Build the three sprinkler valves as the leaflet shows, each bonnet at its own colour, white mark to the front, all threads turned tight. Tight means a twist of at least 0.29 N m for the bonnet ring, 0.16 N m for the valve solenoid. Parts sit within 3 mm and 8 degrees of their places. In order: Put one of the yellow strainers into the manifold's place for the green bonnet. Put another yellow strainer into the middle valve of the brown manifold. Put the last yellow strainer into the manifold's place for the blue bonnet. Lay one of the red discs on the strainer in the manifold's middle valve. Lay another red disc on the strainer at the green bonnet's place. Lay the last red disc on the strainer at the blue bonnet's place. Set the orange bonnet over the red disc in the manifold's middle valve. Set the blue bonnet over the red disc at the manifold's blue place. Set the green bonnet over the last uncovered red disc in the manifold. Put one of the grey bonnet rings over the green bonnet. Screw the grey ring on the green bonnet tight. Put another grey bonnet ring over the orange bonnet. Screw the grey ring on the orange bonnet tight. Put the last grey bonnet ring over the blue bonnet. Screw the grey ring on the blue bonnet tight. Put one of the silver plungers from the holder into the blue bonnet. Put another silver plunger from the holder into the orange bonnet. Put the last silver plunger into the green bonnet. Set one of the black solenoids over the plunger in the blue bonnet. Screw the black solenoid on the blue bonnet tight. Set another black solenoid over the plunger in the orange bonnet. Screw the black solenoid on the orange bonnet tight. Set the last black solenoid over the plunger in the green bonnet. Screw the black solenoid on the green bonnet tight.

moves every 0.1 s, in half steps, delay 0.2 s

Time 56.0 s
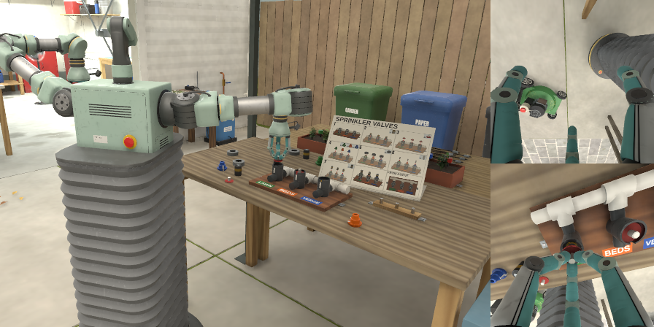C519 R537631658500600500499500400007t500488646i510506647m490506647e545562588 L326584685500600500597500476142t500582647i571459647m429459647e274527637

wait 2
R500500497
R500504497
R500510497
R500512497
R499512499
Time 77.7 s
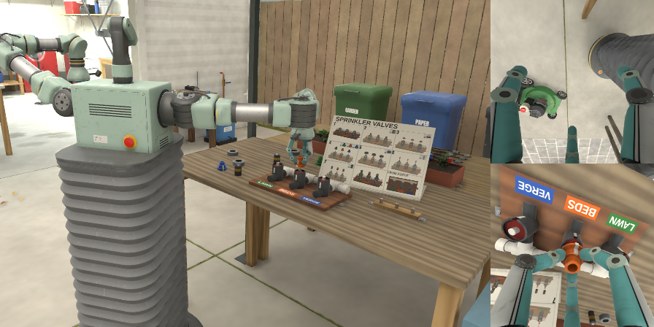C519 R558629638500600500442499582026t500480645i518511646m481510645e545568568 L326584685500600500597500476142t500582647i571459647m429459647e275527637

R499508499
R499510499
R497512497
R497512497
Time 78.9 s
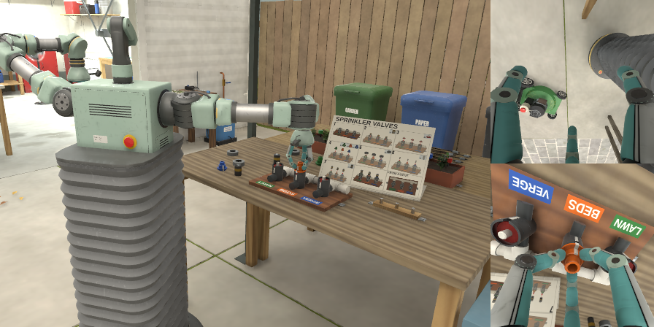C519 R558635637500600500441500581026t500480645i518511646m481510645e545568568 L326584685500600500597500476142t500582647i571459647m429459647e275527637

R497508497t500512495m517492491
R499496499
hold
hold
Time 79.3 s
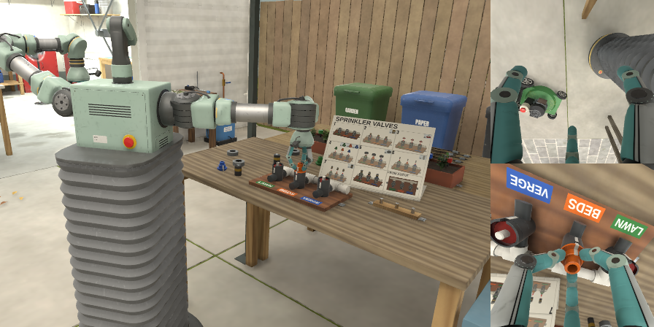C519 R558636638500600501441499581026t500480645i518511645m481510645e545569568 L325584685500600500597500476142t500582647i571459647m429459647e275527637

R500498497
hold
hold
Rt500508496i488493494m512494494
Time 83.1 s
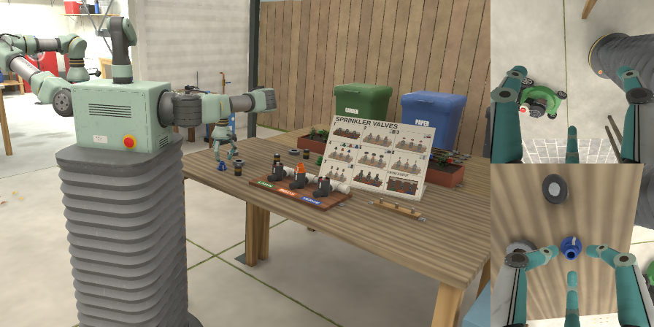C519 R476647696500600500401500486049t500467646i528517647m472516647e519571643 L325584685500600500597500476142t500582647i571459647m429459647e274527637

hold
hold
hold
hold
hold
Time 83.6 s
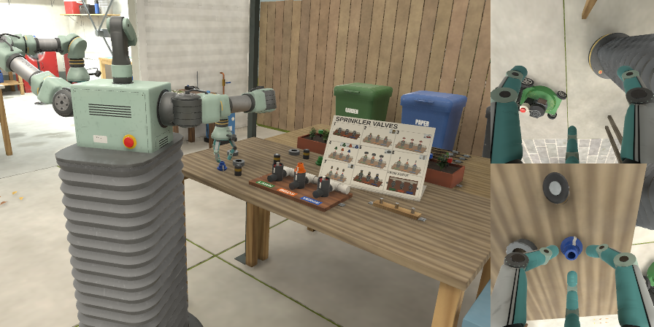C519 R476647696501600500401501486049t500467646i528517647m472516647e519571643 L325584685500600500597500476142t500582647i571459647m429459647e274527637

R503498497
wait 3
R503518497
R501536499t500504500i496498500m504498500
R501548499t500502499i496498499m504498499
R500540500t500507498i491495497m509495497
R501524499t500506500i495497500m505497500
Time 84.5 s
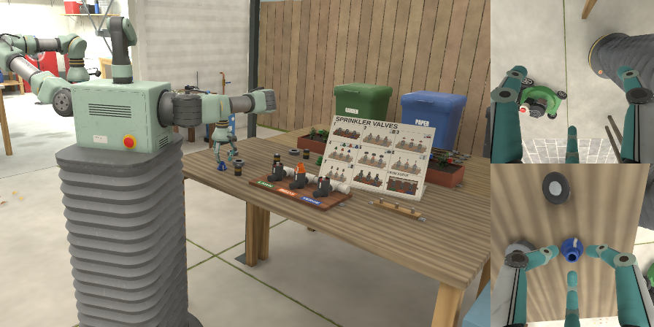C519 R476651696501600500401501486046t500469646i527516647m473516647e519574644 L325584685500600500597500476142t500582647i571459647m429459647e274527637

R501510499t500510501i491495501m509495501
Rt500509502
Rt500504499i494496498m506496498
Rt500507496i488493493m512493493
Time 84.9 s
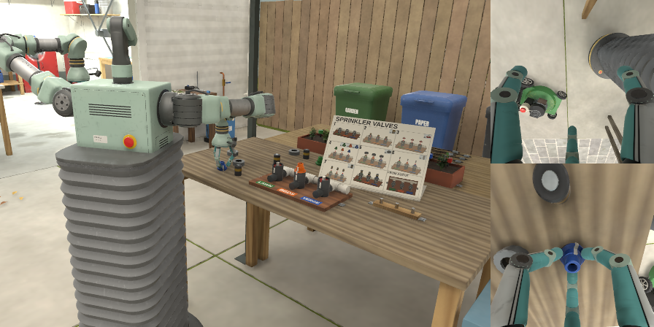C519 R476655697501600500401501486030t500477646i520512647m480512647e519576644 L325584686500600500597500476142t500582647i571459647m429459647e274527637

R500496497t500512493i482489489m518490489
R503476497500504500500i483491490m517491490
R506450494500510500500t500512494i484492491
R517412486500518500500e518446485
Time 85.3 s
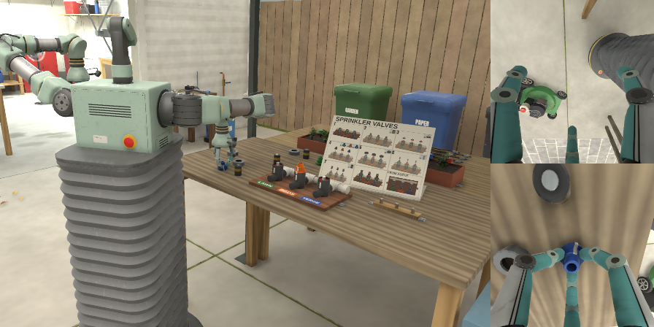C519 R476655697501600500401501486026t500478646i518510646m482510646e519576644 L325584686500600500597500476142t500582647i571459647m429459647e274527637

R531388472500526500500e530432468 Le503498506
R558384451500530500500m516492492e548432444
R584398431500532500500e564440414
R608426413499532501500
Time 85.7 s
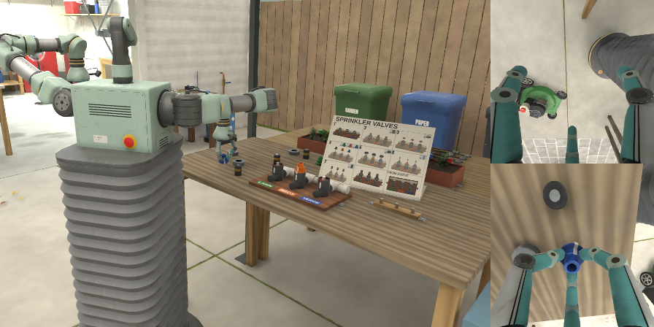C519 R479641694501600500400501496026t500479645i518510645m482510645e524566639 L325584686500600500597500476142t500582647i571459647m429459647e274527637

R622448402499532501500
R628464396499532501500
R631470396500532500500
R631474396500532500500
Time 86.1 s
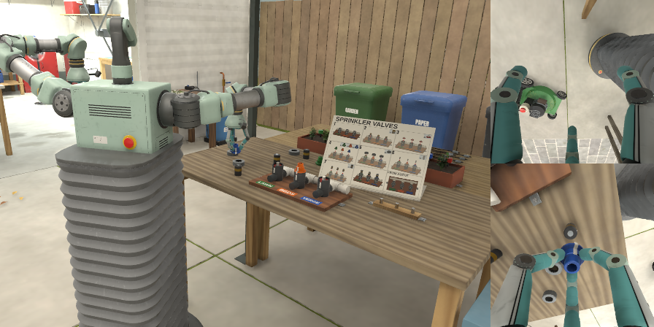C519 R497629681500600500401500515026t500479645i518510645m482510645e536561619 L325584685500600499597500476142t500582647i571459647m429459647e274528637

R631474393499532499500
R629474395499530499500
R629474395499530499500
R629474395500530500500
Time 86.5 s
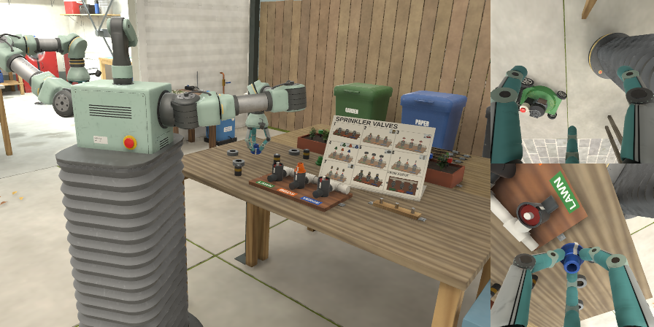C519 R520625664500600500406500533026t500479645i518510645m482510645e544562594 L326584685500600500597500476142t500582647i571459647m429459647e274527637

R631472396500532500500
R629474395500532500500
R629474395499532499500
R629476395499532499500
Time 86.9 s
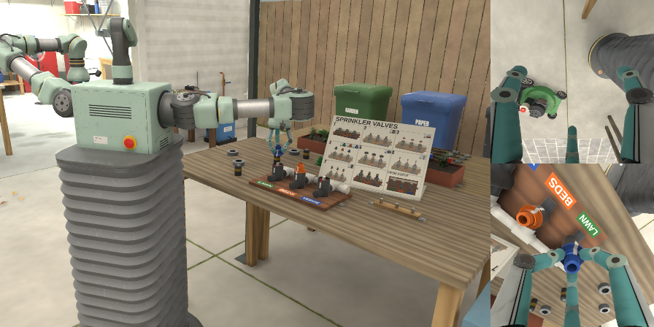C519 R542621647500600500413500550026t500479645i518510645m482510645e546565574 L326584685500600500597500476142t500582647i571459647m429459647e275527637

R628478396499532499500
R624496400499532499500
R614516407499532499500
R587542428499532499500
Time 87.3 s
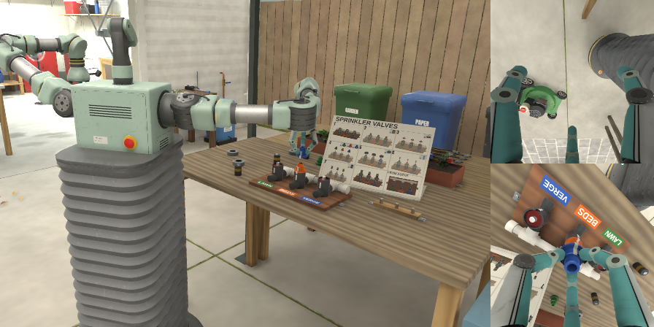C519 R564617629500600500424500565026t500479645i518510645m482510645e544569562 L326584685500600500597500476142t500582647i571459647m429459647e275527637

R555558454500530497500
R526554478500526497500
R510540490500520497500
R501520496
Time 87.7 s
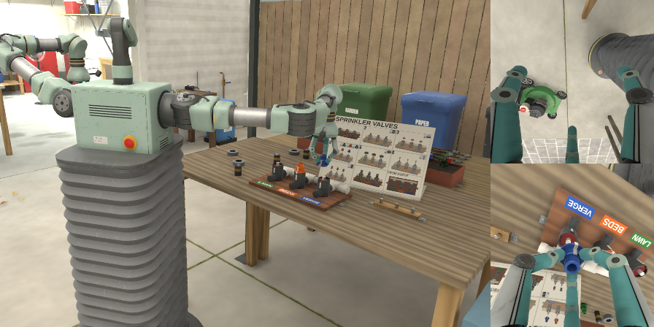C519 R578624618500600500437500577026t500479645i518510645m482510645e544571557 L326584685500600500597500476142t500582647i571459647m429459647e275527637

R499508499
hold
R497498500
hold
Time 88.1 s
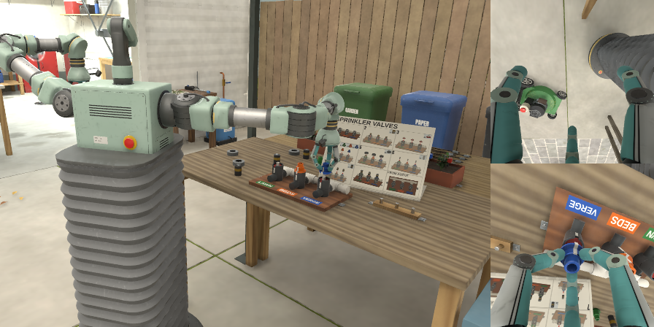C519 R579629618500600500442500582026t500479645i518510645m482510645e543571557 L326584685500600500597500476142t500582647i571459647m429459647e275527637

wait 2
Ri483493492
hold
R496496499
hold
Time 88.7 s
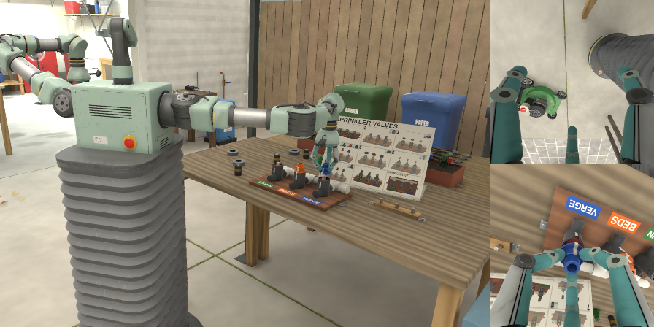C519 R579629618500600500442501582026t500479645i518510645m482510646e543571557 L326584685500600500597500476142t500582647i571459647m429459647e275527637

R496496499
R496496499
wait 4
R497500497
R496504499
R496508499
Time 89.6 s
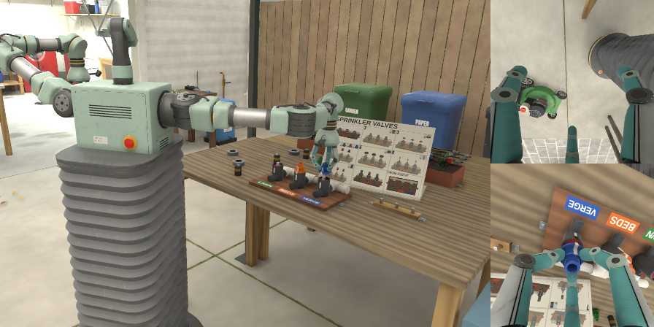C519 R579629618500600500442501582026t500479645i518511646m482510646e543572557 L326584685500600500597500476142t500582647i571459647m429459647e275527637

R497510500
R499510499
R499512499i484492491m517493491
R499512499
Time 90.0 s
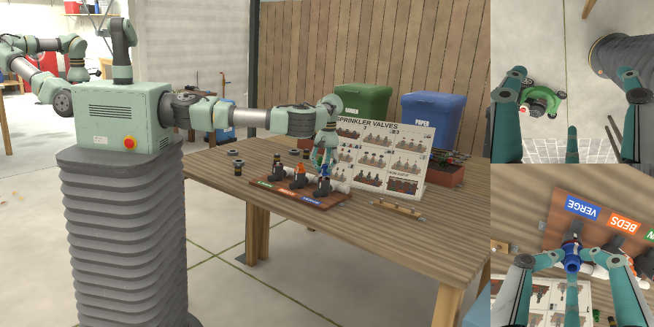C519 R578631618500600500442501582026t500479645i518511646m482510646e543572557 L326584685500600500597500476142t500582647i571459647m429459647e275527637

R497512497
R499510499
R497510497
R499512499
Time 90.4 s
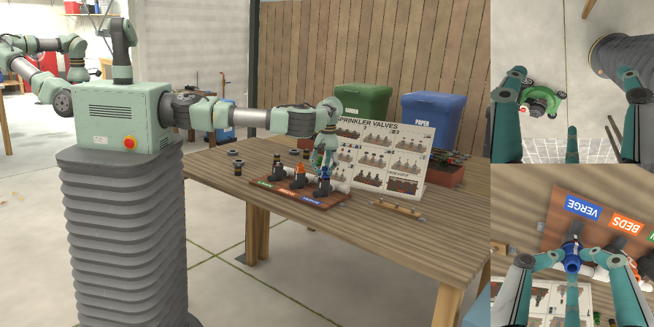C519 R579633618501600500442501582026t500479645i518511645m482511645e543572557 L326584685500600500597500476142t500582647i571459647m429459647e275527637

R499512499
R499512499
R499508499
R497504497
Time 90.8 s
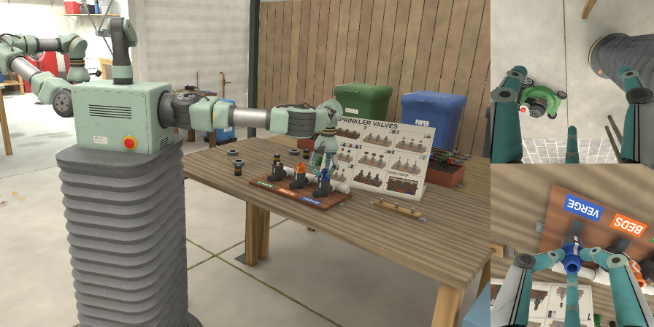C519 R579636618500600500442501582026t500479645i518511645m482511645e543572557 L326584685500600500597500476142t500582647i571459647m429459647e275527637

R499496499
hold
hold
hold
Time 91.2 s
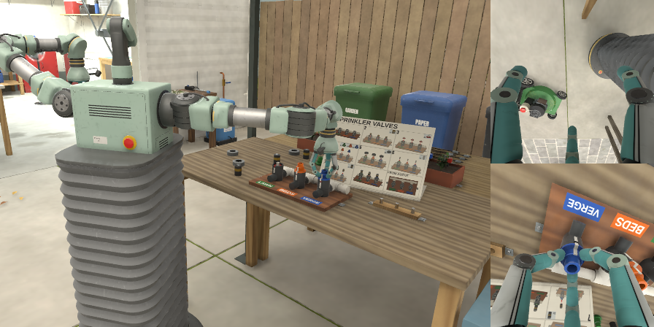C519 R579636618501600500442501582026t500479645i518510645m482511645e543572557 L326584685500600500597500476142t500582647i571459647m429459647e275527637

R497498497
hold
Rt500508496i487494494m512494494
Rt500503499i496498498m504498498
Rt500499500i501500500m499500500
Rt500498500i502501500m499501500
Rt500497500i503501500m498502500
Ri502501500
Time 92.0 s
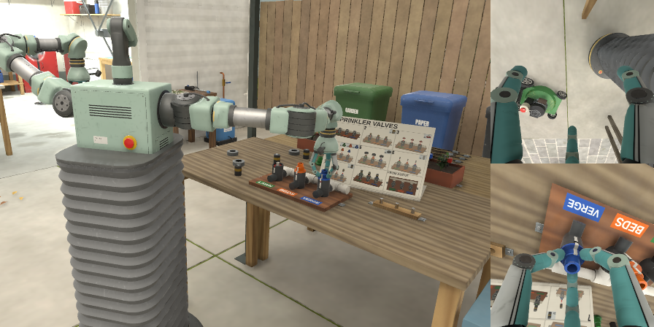C519 R579636618501600500442501582030t500477645i520511645m480512646e543572557 L326584685500600500597500476142t500582647i571459647m429459647e275527637

hold
Rt500498500i501501500m498501500
R497492497t500494501i505503501m494503501
R497476497501500501500t500493501i506504501m493503501
R496456499501496501500t500494501
R492434497501476501500
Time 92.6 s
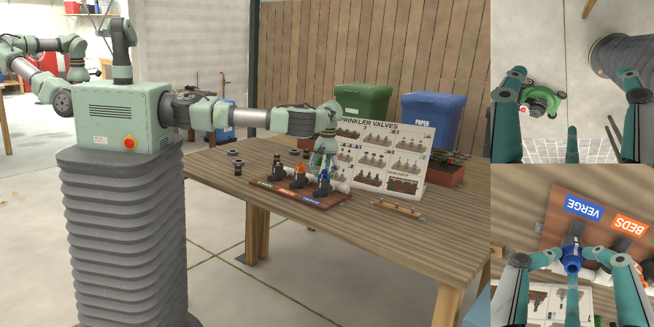C519 R579635618500600500442500582042t500471646i525514646m475515646e543572557 L326584685500600500597500476142t500582647i571459647m429459647e275527637

R477422494500452500500i502501500
R444432483500426500500t500499500
R410450471500408500500
R381474460500398500500
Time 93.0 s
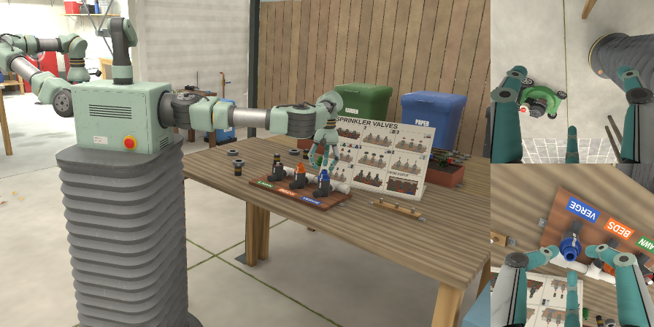C519 R575624617500600500426500567048t500468646i528516646m472516646e543571555 L326584685500600500597500476142t500582647i571459647m429459647e275527637

R369490455500396500500e472518429
R369500455500396500500e472516435
R377506461500396500500e475512446
R398506468501396501500e479502459
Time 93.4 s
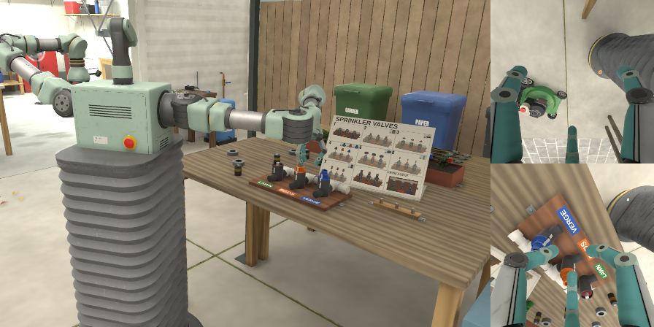C519 R555622610500600500401500514049t500467646i528516646m472516646e539574543 L326584685500600500597500476142t500582647i571459647m429459647e275527637

R420506475500398503500e485500470
R445504481500408503500
R462502487500424500500
R480500491500452500500
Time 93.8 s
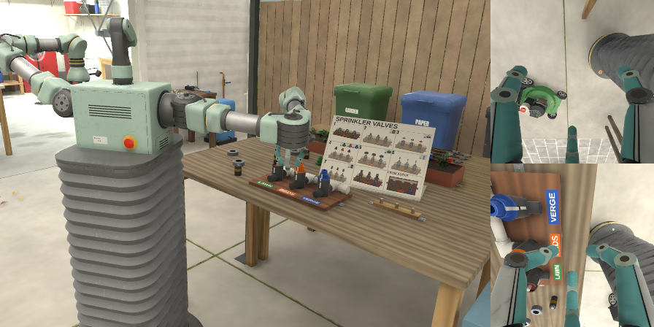C519 R540623606500600500410500457049t500467646i528516646m472516646e535574536 L326584685500600500597500476142t500582647i571459647m429459647e275527637

R490498496500476500500
hold
R499498499
hold
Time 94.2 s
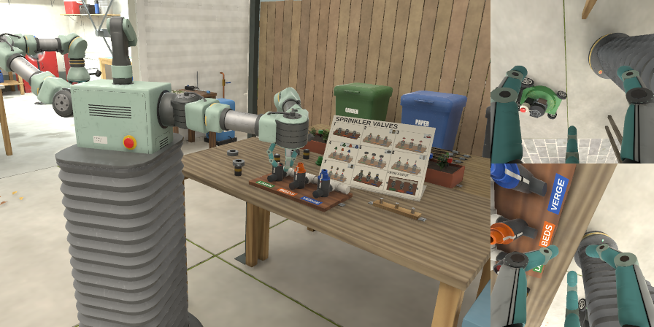C519 R538623605500600500421500438049t500467646i528516646m472516646e535573535 L326584685500600500597500476142t500582647i571459647m429459647e275527637

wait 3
R500498497
hold
hold
B502499503
B507496514
B514493529
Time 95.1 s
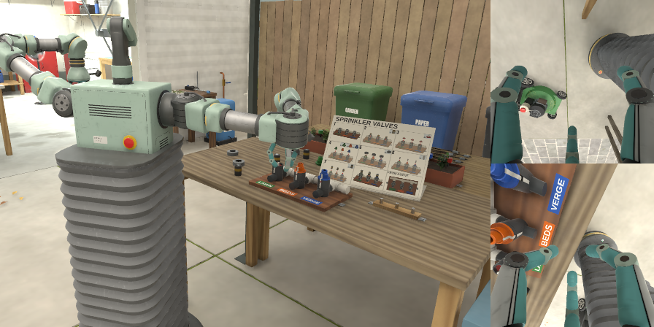C519 R538623605500600500421500438049t500467646i528516646m472516646e535573535 L326584685500600500597500476142t500582647i571459647m429459647e275527637

B522489544
B530486557
B535484567
B539483574
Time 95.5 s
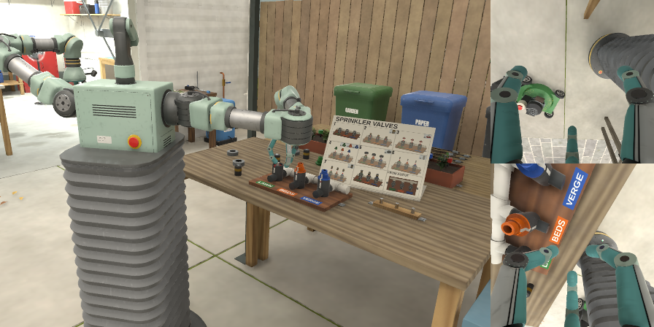C519 R540623622500600500427500432049t500467646i528516646m472516646e545573558 L321584683500600500599500485142t500582647i571459647m429459647e275527630

B540482577
B540482578
B538484574
B535485567
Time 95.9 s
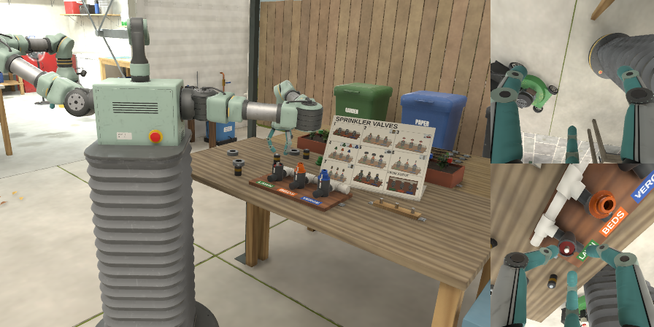C519 R539624665500600500443500418049t500467646i528516646m472516646e557573604 L312584680500600499600500506142t500582647i571459647m429459647e278527616

B529487557
B522489544
B515493529
B507497514
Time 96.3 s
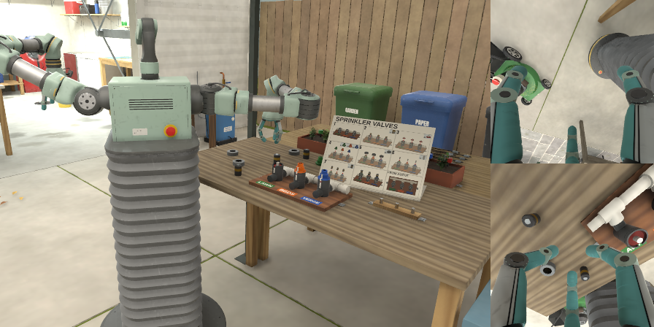C519 R530624701500600500459500409049t500467646i528516646m472516646e559573640 L304584674500600499597500524142t500582647i571459647m429459647e282527606

hold
R497496494
hold
hold
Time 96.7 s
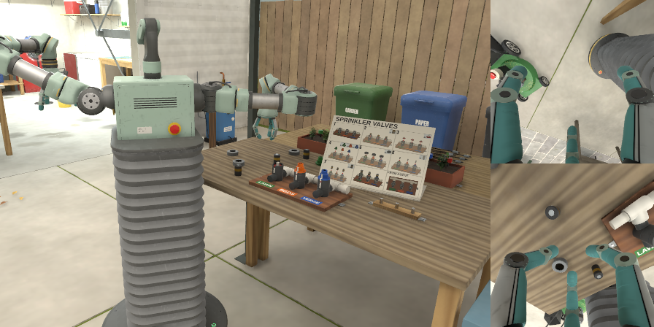C519 R527623708500600500462500407049t500467646i528516646m472516646e559573645 L303584672500600500596500528142t500582647i571459647m429459647e282528604

hold
hold
hold
hold
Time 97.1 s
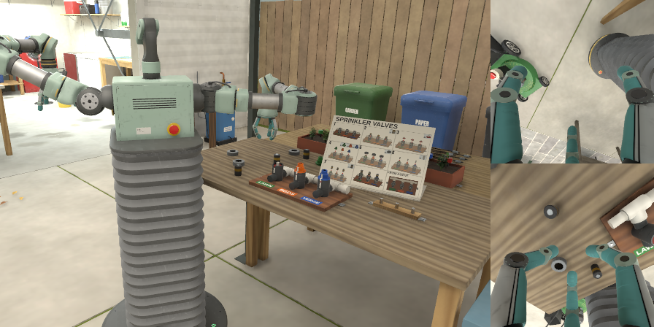C519 R527623708500600500462500407049t500467646i528516646m472516646e559573646 L303584672500600500596500528142t500582647i571459647m429459647e282527605

hold
hold
hold
hold
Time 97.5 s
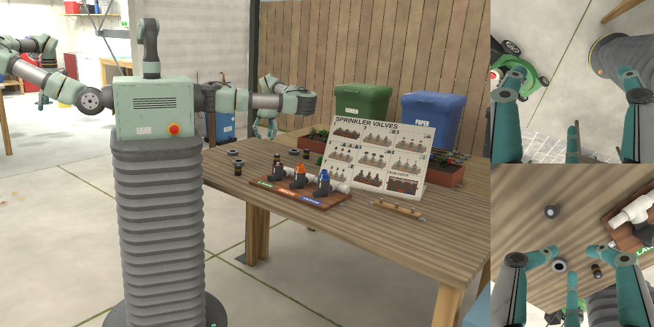C519 R527623708500600500462500407049t500467646i528516646m472516646e559573645 L303584672500600500596500528142t500582647i571459647m429459647e282527605

R513496501
R531496503
R568504509
R600514516
